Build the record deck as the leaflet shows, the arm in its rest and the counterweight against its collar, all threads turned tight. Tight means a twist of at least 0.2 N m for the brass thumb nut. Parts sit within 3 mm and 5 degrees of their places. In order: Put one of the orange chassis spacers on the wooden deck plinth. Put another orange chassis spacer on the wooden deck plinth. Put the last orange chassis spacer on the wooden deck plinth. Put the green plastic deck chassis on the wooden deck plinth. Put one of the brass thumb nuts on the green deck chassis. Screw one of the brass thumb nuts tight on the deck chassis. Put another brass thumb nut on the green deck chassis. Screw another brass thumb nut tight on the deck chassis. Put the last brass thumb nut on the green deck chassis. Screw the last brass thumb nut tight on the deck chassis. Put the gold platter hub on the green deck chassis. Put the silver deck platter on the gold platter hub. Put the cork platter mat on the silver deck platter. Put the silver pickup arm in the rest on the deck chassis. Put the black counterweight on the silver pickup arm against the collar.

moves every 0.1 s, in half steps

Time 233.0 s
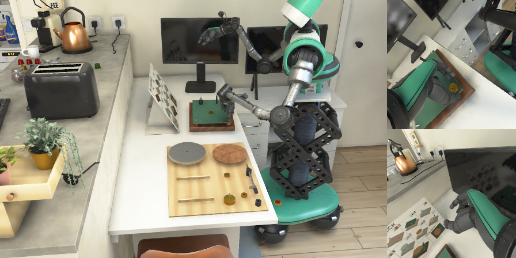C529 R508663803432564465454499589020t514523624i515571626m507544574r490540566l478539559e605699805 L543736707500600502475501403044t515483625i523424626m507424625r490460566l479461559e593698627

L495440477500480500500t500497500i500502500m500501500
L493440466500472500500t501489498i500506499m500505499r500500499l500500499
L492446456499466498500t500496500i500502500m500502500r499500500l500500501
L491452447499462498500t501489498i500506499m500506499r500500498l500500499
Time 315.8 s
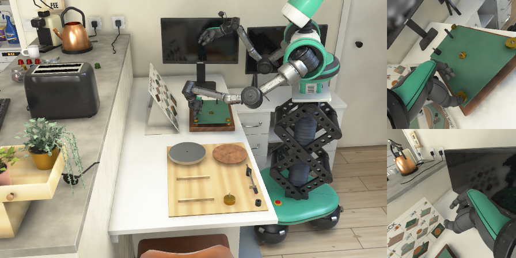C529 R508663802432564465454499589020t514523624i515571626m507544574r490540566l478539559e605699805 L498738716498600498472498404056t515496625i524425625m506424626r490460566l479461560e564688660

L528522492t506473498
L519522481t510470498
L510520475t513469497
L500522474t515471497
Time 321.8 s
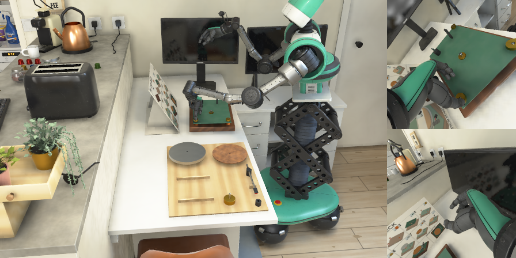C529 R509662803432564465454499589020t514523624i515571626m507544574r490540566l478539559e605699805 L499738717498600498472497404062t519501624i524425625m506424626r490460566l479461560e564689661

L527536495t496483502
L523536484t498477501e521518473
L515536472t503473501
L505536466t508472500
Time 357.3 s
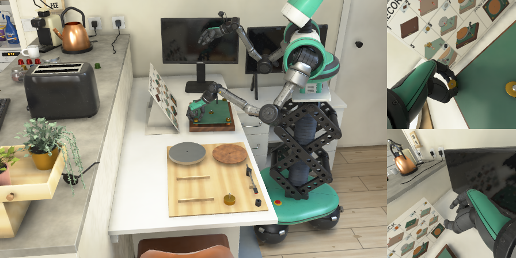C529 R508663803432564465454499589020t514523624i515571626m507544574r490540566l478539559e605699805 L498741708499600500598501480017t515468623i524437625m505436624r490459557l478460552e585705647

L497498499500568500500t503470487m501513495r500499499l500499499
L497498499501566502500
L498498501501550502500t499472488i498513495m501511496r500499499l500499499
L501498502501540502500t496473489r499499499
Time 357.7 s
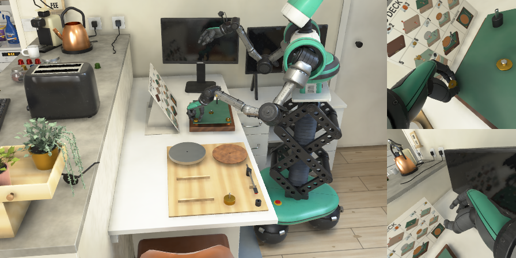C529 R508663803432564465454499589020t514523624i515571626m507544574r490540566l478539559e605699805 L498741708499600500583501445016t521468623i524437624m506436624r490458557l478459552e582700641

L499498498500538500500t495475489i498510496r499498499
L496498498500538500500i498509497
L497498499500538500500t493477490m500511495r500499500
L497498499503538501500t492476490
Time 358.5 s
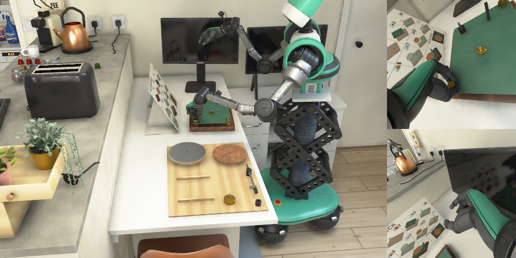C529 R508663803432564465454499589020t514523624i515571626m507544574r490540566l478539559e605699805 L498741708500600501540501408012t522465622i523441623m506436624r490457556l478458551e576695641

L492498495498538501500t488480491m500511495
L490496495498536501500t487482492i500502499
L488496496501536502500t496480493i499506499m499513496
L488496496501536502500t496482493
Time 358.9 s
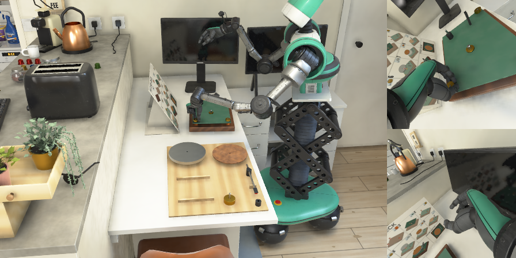C529 R508663803432564465454499589020t514523624i515571626m507544574r490540566l478539559e605699805 L499741708500600501514501401007t523461621i523443622m507435624r490457556l478458551e572693645

L491496496501536502500
L492498495500536500500t493492497i499505499m499512496
L492498495498536501500t492497500i500502500m500508498
L492498495498536501500t491502501i500501500m500506498
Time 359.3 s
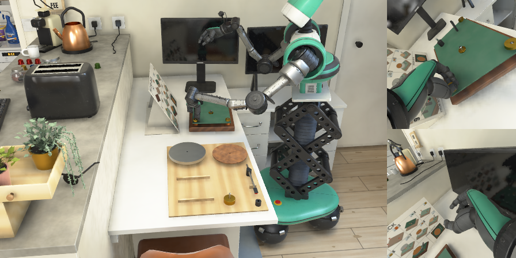C529 R508663803432564465454499589020t514523624i515571626m507544574r490540566l478539559e605699805 L498741708500600501488501401000t526454620i523443624m506439625r490457556l478458551e567689651

L493498493500534500500t490505502i500499500m500504499
L491498494500522500500t489508503i500498500m500502499
Lt489510504i500498501r500501501l501501501
L491498494499502503500t489511504m500501500r500501503l501501502
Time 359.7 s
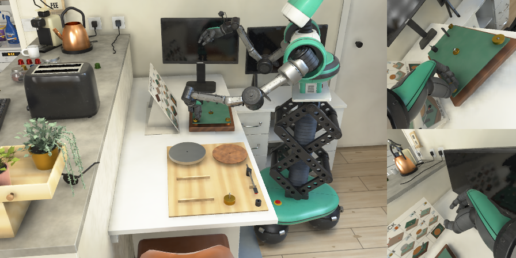C529 R508663803432564465454499589020t514523624i515571626m507544574r490540566l478539559e605699805 L498741708501600501472501404000t526453620i523440624m506439625r490457556l478458551e564686655

Lr500502504l501501503
Lt489511504i500501500r500501504l501501503
Lt491512504r500500502
Lt491516504i501496500m500498500r500500502l500500502
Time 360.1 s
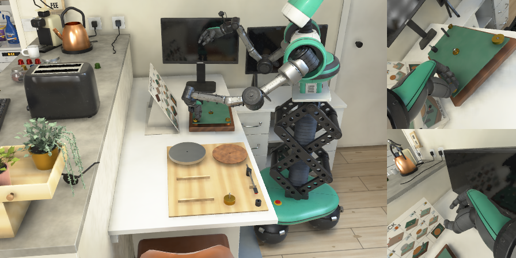C529 R508663803432564465454499589020t514523624i515571626m507544574r490540566l478539559e605699805 L499740708500600501472501404000t526454620i523440625m506439625r490459560l479460554e564687655

Lt490523504i501489500m500490500r500500502l500500502
Lt489528504i500484500m500486500r500499503
Lt488531505m500488500r500500502l500500502
Lt486534505m500493500r500500502
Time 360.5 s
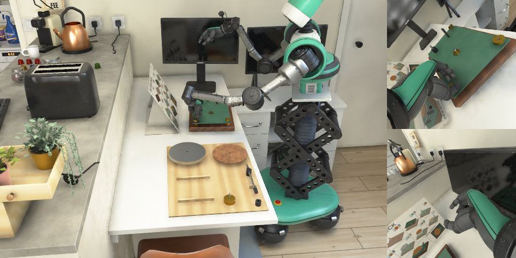C529 R509663803432564465454499589020t514523624i515571626m507544574r490540566l478539559e605699805 L499740708500600501472501404023t526464621i524426625m506426625r490458563l479460557e564686655

Lt485532502l500500502
Lt495507500r500500502
Lt501496500r500501501
Lt503491500r500501501l500501501
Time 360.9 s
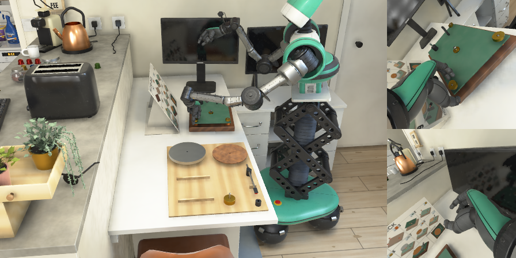C529 R508663803432565465454499589020t514523624i515571626m507544574r490540566l478539559e605699805 L497740707500600501472501404050t513489624i523424625m506424625r490459565l478460559e563686655

Lr500501501
L500500500t501497500
Ll501500500
hold
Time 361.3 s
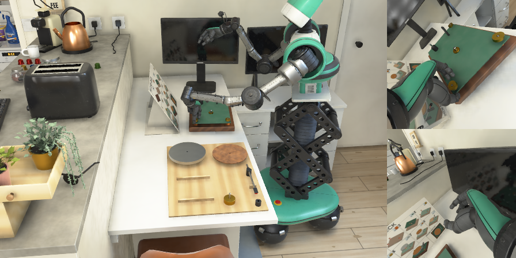C529 R508663803432565465454499589020t514523624i515571626m507544574r490540566l478539559e605699805 L497741707500600501472501404044t515483624i523424625m506424625r490460566l479461559e563686655

hold
L500490500
L500480500
L500466500
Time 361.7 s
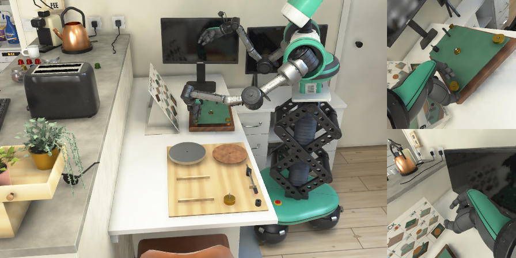C529 R508663803432564465454499589020t514523624i515571626m507544574r490540566l478539559e605699805 L497738707500600501472501404044t515483624i523424625m506424625r490460566l479461559e563686654

L500456500
L500460500
L502472499
hold
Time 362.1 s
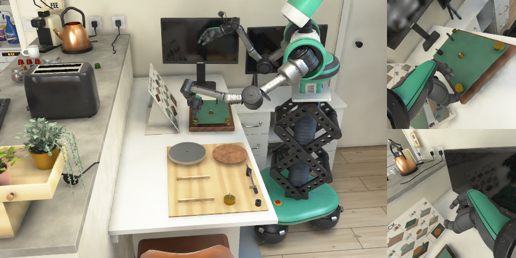C529 R508663803432564465454499589020t514523624i515571626m507544574r490540566l478539559e605699805 L497731707500600501472501404044t515483624i523424625m506424625r490460566l479461559e563684653

L500496500
L500500500
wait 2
Lt500503500i500495501m500504498
Lt500512501i497486502m499520487
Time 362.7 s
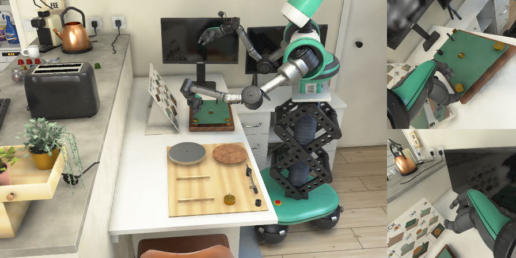C529 R508663803432564465454499589020t514523624i515571626m507544574r490540566l478539559e605699805 L497731707500600501472501404044t515483624i523423625m506424625r490460566l479461559e563684653

Lt500522501i495478501m499528471
Lt500525499i493480499m500527458
Lt500519497i494484496m501514463
Lm501505481
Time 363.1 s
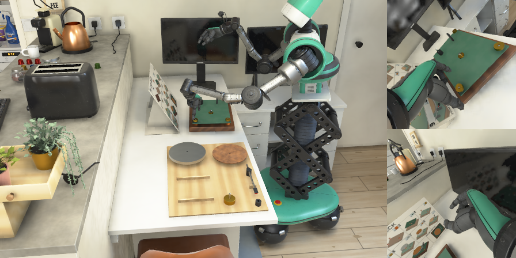C529 R508663803432564465454499589020t514523624i515571626m507544574r490540566l478539559e605699805 L497731707500600501472501404066t515508624i517399625m506456583r490460566l479461559e563684653

Lt500504499m501502493
Lm500500497
hold
Lm500499498
L502498499t500497501i500502501
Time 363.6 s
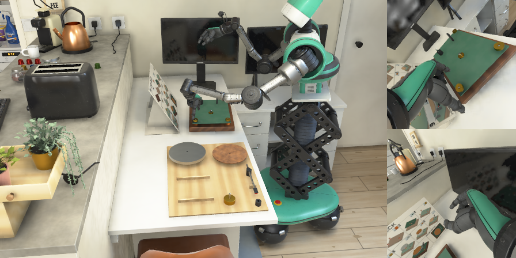C529 R508663803432564465454499589020t514523624i515571626m507544574r490540566l478539559e605699805 L497731707500600501472501404070t515512623i515398625m506456575r490460566l479461559e563684653

L502494492502496499500t500492501i500508500
L505490481503490498500t500489501i500511500
L507484463508482497500t500488501i500510500
L510478447511474495500t500488500i500504500
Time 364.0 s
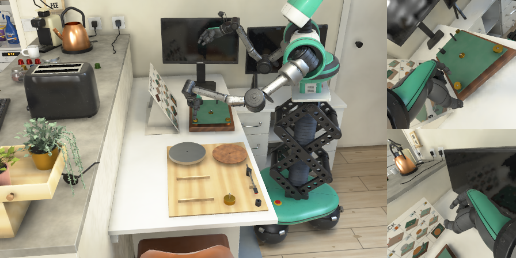C529 R508663803432564465454499589020t514523624i515571626m507544574r490540566l478539559e605699805 L498729704501600504479504402054t515501624i515409625m506456575r490460566l479461559e565686648

L514478435513468494500t500495500i500504500
L516480431515466493500t500496500i500503500
L517482428515466493500t500497500i500504500e552506428
L516486427515466493500t501485500i501513500m500500497r500500498l500500498
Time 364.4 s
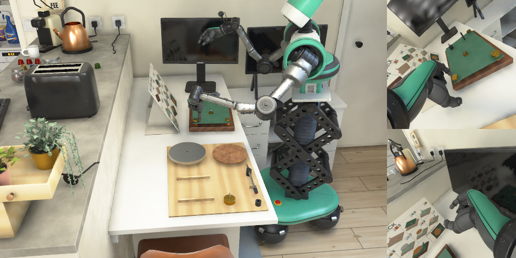C529 R508663803432564465454499589020t514523624i515571626m507544574r490540566l478539559e605699805 L502724688503599515506515401044t515494625i515414626m506456575r490460566l479461559e575688633

L516488427516466495500t500499500i500501500m500500499r500501500l500501500
L518490426516466495500t500501500i500498500r500500501l500500501
L518492426515466493500m500500502r500500501l500500501
L518494426515466493500m500500501
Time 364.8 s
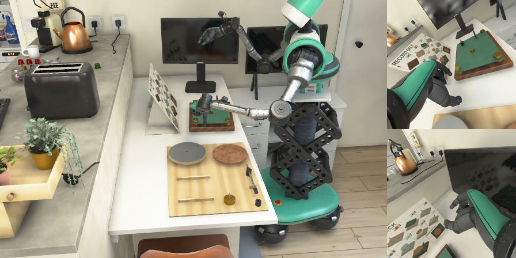C529 R508663803432564465454499589020t514523624i515571626m507544574r490540566l478539559e605699805 L505721672501596527532525409042t515492625i515415626m506456574r490460566l479461560e588688620

L519494427513466494500
L519496427513466494500
L518496426515466493500
L518498426515466493500
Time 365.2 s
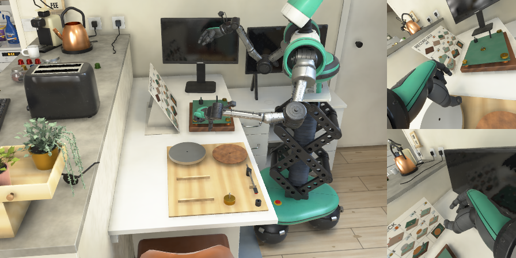C529 R508663803432564465454499589020t514523624i515571626m507544574r490540566l478539559e605699805 L508720657497593537555532423042t515492625i515414626m506456574r490460566l479461559e601687612

L519498427515466493500
L520500426513468494500
L520502426513468494500e553502491
L519502427515466493500
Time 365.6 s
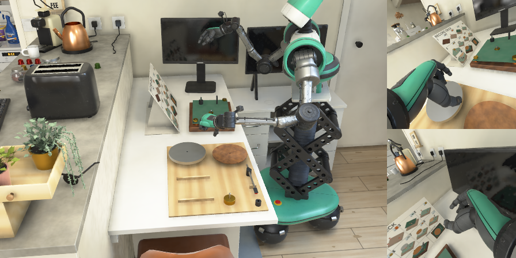C529 R508663803432564465454499589020t514523624i515571626m507544574r490540566l478539559e605699805 L512720642491589545573537442042t515492625i515414626m506456574r490460566l479461559e614687609

L519502427515466493500
L519502427513466494500
L520504429513466494500
L520504429513466494500
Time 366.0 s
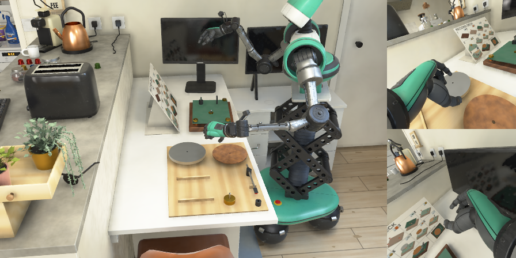C529 R508663803432564465454499589020t514523624i515571626m507544574r490540566l478539559e605699805 L516720626482584551586538467042t515492625i515414626m506456574r490460566l479461559e624690610

L520504429515466493500
L520504429515466493500
L520506429513468494500e530500503
L520508429513468494500
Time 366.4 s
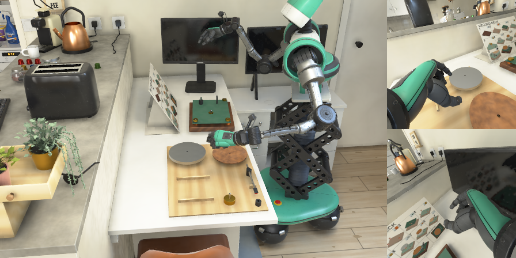C529 R508663803432564465454499589020t514523624i515571626m507544574r490540566l478539559e605699805 L519721611473580554593536493042t515492625i515414626m506456574r490460566l479461559e631691611

L518508430513466494500
L518508430513464494500
L518510430515466493500
L518510430515466493500
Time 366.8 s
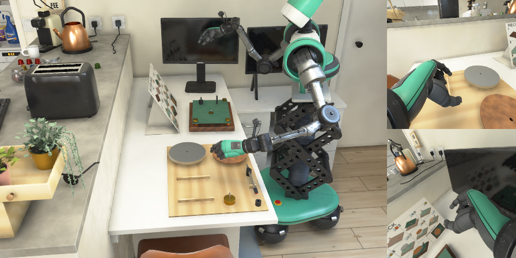C529 R508663803432564465454499589020t514523624i515571626m507544574r490540566l478539559e605699805 L522723596462575554593531521042t515492625i515414626m506456574r490460566l479461559e636692613

L518512430513466494500
L520514429513466494500e516492499
L519514432513466494500
L517514433513466494500
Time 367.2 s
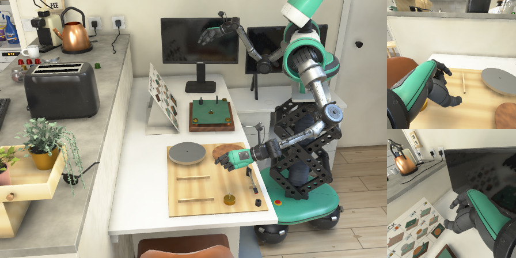C529 R508663803432564465454499589020t514523624i515571626m507544574r490540566l478539559e605699805 L525725583454572551587525543042t515492625i515414626m506456574r490460566l479461559e639691613

L517518433513466494500
L517522433513466494500
L517524433513464494500
L517526436515464493500
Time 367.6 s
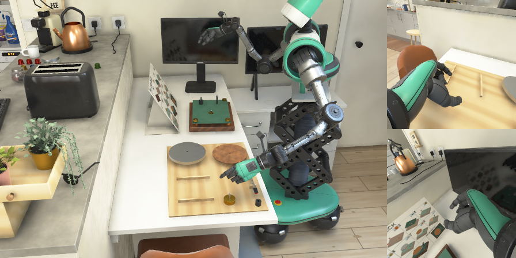C529 R508663803432564465454499589020t514523624i515571626m507544574r490540566l478539559e605699805 L529730566443569544571515569042t515492625i515414626m506456574r490460566l479461559e639690612

L514530439513466494500e495488489
L512536443513466494500
L511542449513468494500
L508542460511470495500
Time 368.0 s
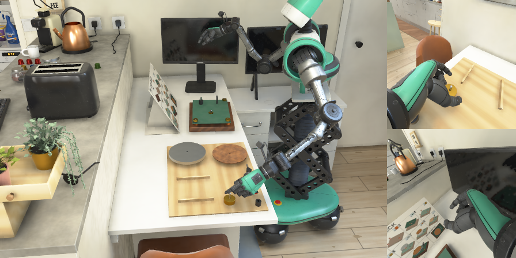C529 R508663803432564465454499589020t514523624i515571626m507544574r490540566l478539559e605699805 L531738554436567537553504584042t515492625i515414626m506456574r490460566l479461559e637688610

L505534474507478496500
L502524485505486497500
hold
L501502497500496500500
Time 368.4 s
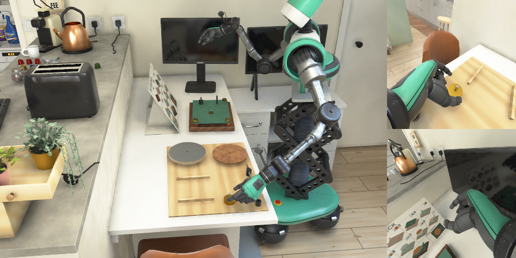C529 R508663803432564465454499589020t514523624i515571626m507544574r490540566l478539559e605699805 L531742551434567534546500589042t515492625i515414626m506456574r490460566l479461559e636688610

hold
hold
L500510504
L499522510
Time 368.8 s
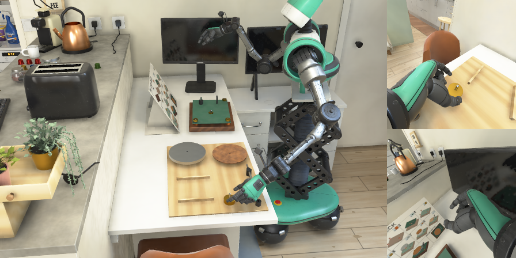C529 R508663803432564465454499589020t514523624i515571626m507544574r490540566l478539559e605699805 L531744551434567533545501589042t515492625i515414626m506456574r490460566l479461559e636689610

L497530511
L495534510
L494528509
L493520504
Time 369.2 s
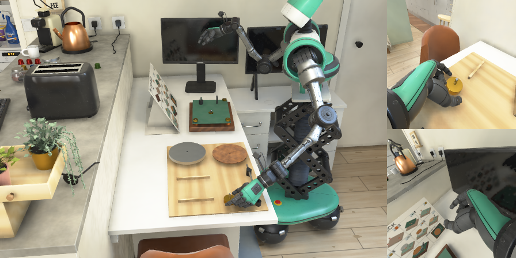C529 R508663803432565465454499589020t514523624i515571626m507544574r490540566l478539559e605699805 L530750553433567533545501589042t515492625i515414626m506456574r490460566l479461559e633693613

L497510502
hold
hold
Lt500498500i500502500
Lt500492500i500507500
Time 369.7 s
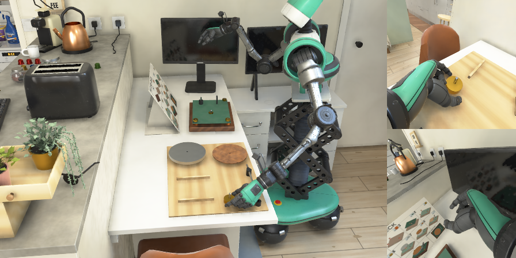C529 R508663803432564465454499589020t514523624i515571626m507544574r490540566l478539559e605699805 L530751553433567533545501589041t515492625i515415626m506456574r490460566l479461559e632693613

Lt500489500i500511500
Lt500490500i500511500
Lt500491500i500510500
Lt500502499i500503499
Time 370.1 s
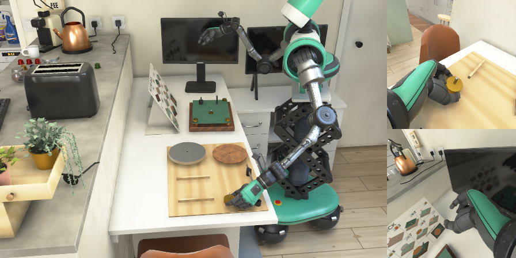C529 R508663803432564465454499589020t514523624i515571626m507544574r490540566l478539559e605699805 L530751553433567533545501589028t515482625i515423626m506456574r490460566l479461559e632693613

Lt501494499i501510498m500500498r500500498l500500499
Lt501485497i502518496m500500497r500500497l501500497
L500498500t501480496i502521495m500500497
L500492500t501480496i502519496m500500497r500500497
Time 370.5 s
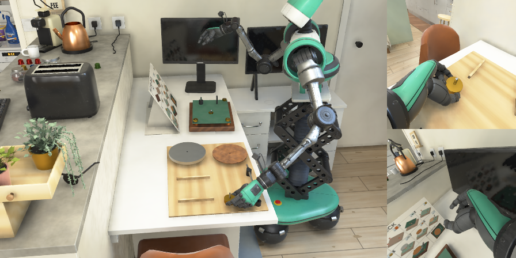C529 R508663803432565465454499589020t514523624i515571626m507544574r490540566l478539559e605699805 L530751553434567533545501589026t515482624i515426625m506456571r490460563l479461557e632693613

L500486500t501478495i502522495m500500497r500500497l501500498
L500474500t502478495m500500497l500500498
L502468499m500500497r500500497l500500498
L501466497m500500497l500500498e514474484
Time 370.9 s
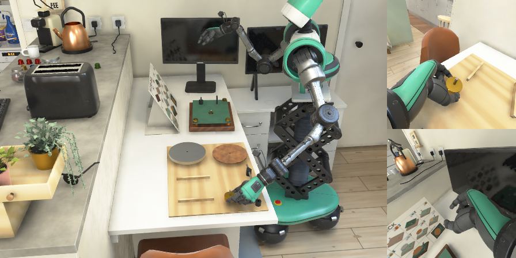C529 R508663803432564465454499589020t514523624i515571626m507544574r490540566l478539559e605699805 L530746553434567533545501589026t514482624i514426625m506456568r490460560l479461555e635691612

L502472499m500500497r500499497l500499498
L500482500
Lm500500497r500499498l500499498
hold
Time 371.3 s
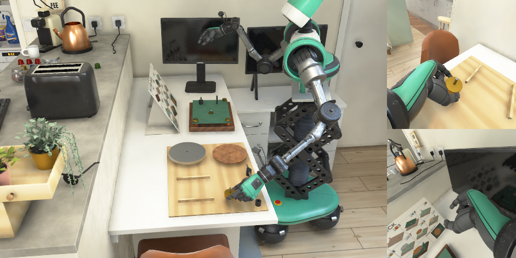C529 R508663803432565465454499589020t514523624i515571626m507544574r490540566l478539559e605699805 L530744553434567533545501589026t514482624i514426625m506456565r490459558l479460553e636687610

Lm500499498r499499498
hold
Lr499499499l500499499
hold
L503496501
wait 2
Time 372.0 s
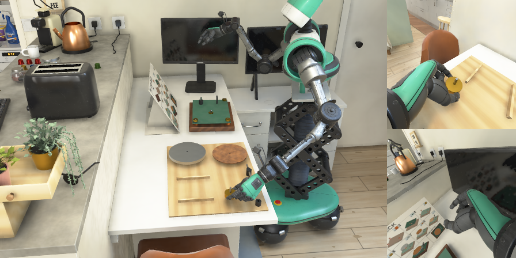C529 R508663803432565465454499589020t514523624i515571626m507544574r490540566l478539559e605699805 L530743553434567533545501589027t514482624i514426625m506455563r490458556l478459551e636687610

hold
L500496512500504500500
L498494527500506500500
L496490550500512500500
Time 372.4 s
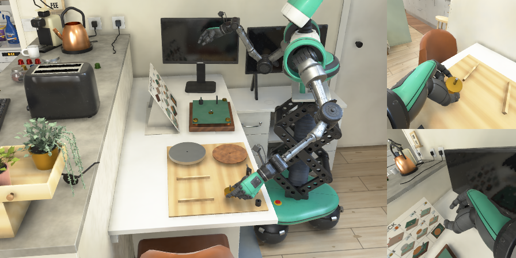C529 R508663803432565465454499589020t514523624i515571626m507544574r490540566l478539559e605699805 L530743557435567535548501588026t514482624i514426625m506455563r490458556l478458551e638687610

L495488571500518500500
L495486590500522500500
L493484603500524500500e533486501
L491484607500524500500e528484499
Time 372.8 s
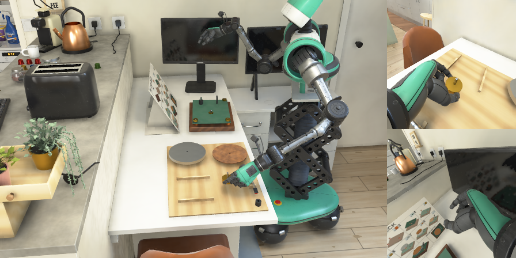C529 R508663803432565465454499589020t514523624i515571626m507544574r490540566l478539559e605699805 L529740577441568545561501579026t514482624i514426625m506455563r490458556l478458551e644685610

L492486609503526501500e522488501
L492486609503526501500e517492501
L492488609500526500500
L490488610500526500500
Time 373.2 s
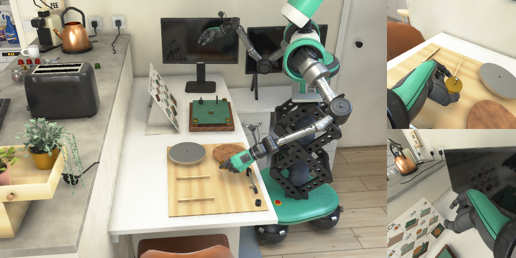C529 R508663803432565465454499589020t514523624i515571626m507544574r490540566l478539559e605699805 L528738601451568555575500567026t514482624i514426625m506455563r490458556l478458551e648683610

L490486610501526502500
L490490610503526501500e494494494
L492490609502526499500e488488488
L490490610500526500500e481492488
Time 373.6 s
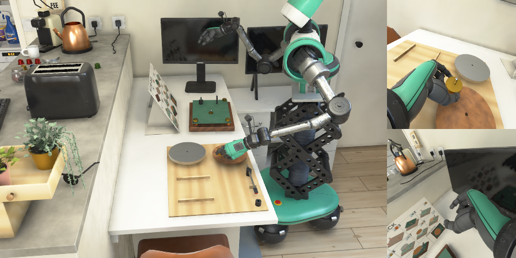C529 R508663803432564465454499589020t514523624i515571626m507544574r490540566l478539559e605699805 L526737625462567564586500552026t514482624i514426625m506455563r490458556l478458551e647681609

L490490610500526500500e478498490
L490490610500524500500e471502492
L490490610502524499500
L490490610503526501500
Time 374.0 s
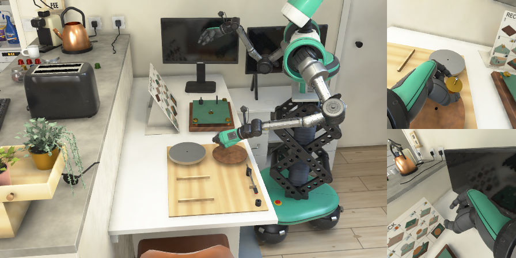C529 R508663803432565465454499589020t514523624i515571626m507544574r490540566l478539559e605699805 L525735648474567570594499535026t514482624i514426625m506455563r490458556l478458551e642681607

L490492610501526502500
L491492611500526500500
L491492611500524500500
L491492611500524500500
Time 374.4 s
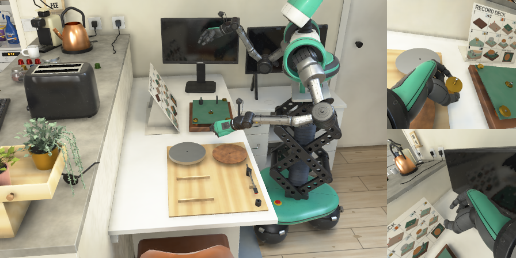C529 R508663803432565465454499589020t514523624i515571626m507544574r490540566l478539559e605699805 L524734672487567573598500517026t514482624i514426625m506455563r490458556l478458551e632686608

L490492610500526500500
L490494610500526500500
L488494611500524500500
L489494612502524499500
